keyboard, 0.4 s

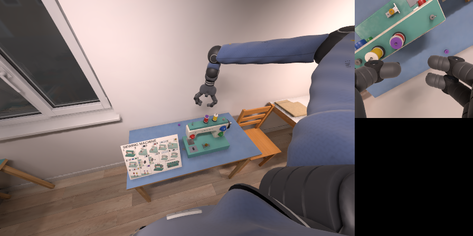R 201 570 704, -3 100 2, -93 -4 36, 38, tips 0 -31 158, 15 29 160, -15 30 160. Base. Head -20 45. Camera 1745, 0 71 70, 100 0 0

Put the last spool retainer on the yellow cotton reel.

> a63 f67 w57 q12 l1
